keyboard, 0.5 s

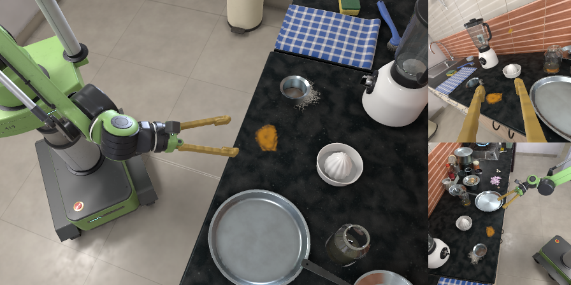R -8 733 424, 89 39 21, 19 9 -98, 71. Camera 1768, -5 87 48, 100 6 0

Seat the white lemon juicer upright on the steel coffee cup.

> d112 f41 w1 k3 e8 j5
